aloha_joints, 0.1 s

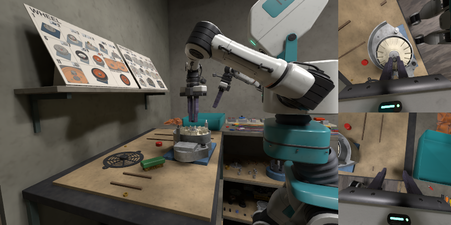R joints 115 75 -86 122 -84 93 -141, 428 -321 1064, 38 5 -93, 14 -99 0, 60. L joints 122 19 -108 92 -60 83 145, 445 60 1023, 0 0 -100, -98 19 0, 16. Torso joints 329. Base. Camera 154 806 1153, 50 -86 -11, -87 -50 -3
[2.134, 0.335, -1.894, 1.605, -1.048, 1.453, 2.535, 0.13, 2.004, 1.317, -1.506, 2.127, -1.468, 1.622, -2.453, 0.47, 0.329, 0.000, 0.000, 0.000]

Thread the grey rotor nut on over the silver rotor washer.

[2.110, 0.324, -1.906, 1.604, -1.060, 1.425, 2.564, 0.00, 2.004, 1.318, -1.505, 2.127, -1.467, 1.621, -2.454, 0.47, 0.329, 0.000, 0.000, 0.000]
